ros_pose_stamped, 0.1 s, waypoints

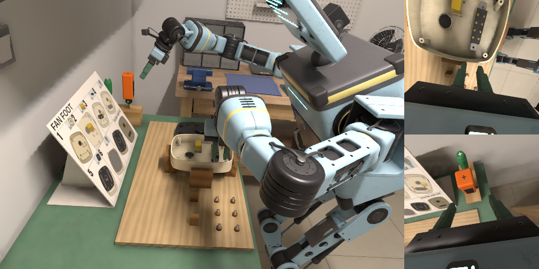R 674 -345 1035, 52 -4 -85, -8 -100 0, 76. L 412 98 941, -1 -19 -98, -100 6 0, 24. Base. Camera 572 849 1450, -11 -86 -50, -99 8 9
right_pose: {position: {x: 0.6737, y: -0.3452, z: 1.0349}, orientation: {x: 0.961, y: -0.041, z: 0.272, w: 0.010}}
right_gripper: {position: 0.0762}
left_pose: {position: {x: 0.4125, y: 0.0977, z: 0.9407}, orientation: {x: 0.682, y: -0.725, z: 0.068, w: 0.069}}
left_gripper: {position: 0.0239}
base: {forward: 0.0000, left: 0.0000, turn_left: 0.000}

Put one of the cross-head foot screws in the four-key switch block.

right_pose: {position: {x: 0.6738, y: -0.3453, z: 1.0348}, orientation: {x: 0.961, y: -0.036, z: 0.273, w: 0.009}}
left_pose: {position: {x: 0.4155, y: 0.1583, z: 0.8698}, orientation: {x: 0.684, y: -0.727, z: 0.042, w: 0.047}}
base: {forward: 0.0001, left: 0.0001, turn_left: 0.000}
